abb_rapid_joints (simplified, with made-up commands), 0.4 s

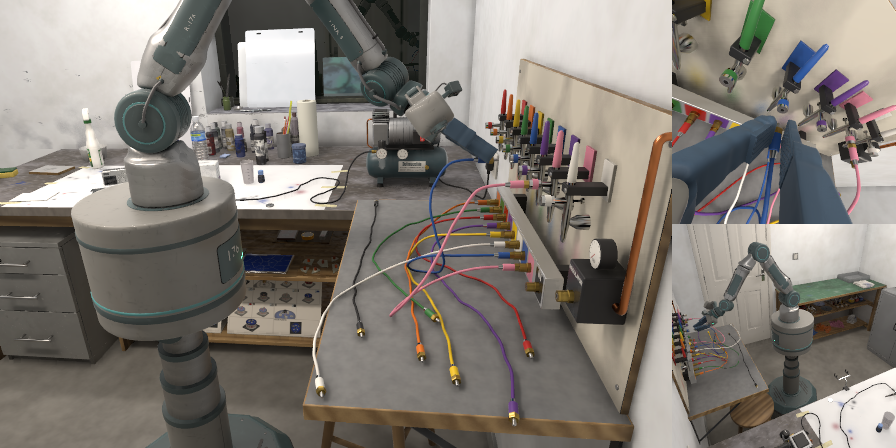R joints -7 28 117 44 -28 129, 705 3 1111, 81 -23 -54, -5 -95 32, 11. Torso joints 266. Base. Camera 545 -967 1363, -14 91 -38, 99 13 -4
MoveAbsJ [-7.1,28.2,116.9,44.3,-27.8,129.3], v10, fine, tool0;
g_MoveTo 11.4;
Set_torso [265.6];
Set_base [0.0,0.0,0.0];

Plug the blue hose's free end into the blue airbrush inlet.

MoveAbsJ [-6.8,29.2,115.0,44.6,-26.8,129.0], v30, fine, tool0;
g_MoveTo 7.7;
Set_base [0.1,0.0,0.0];
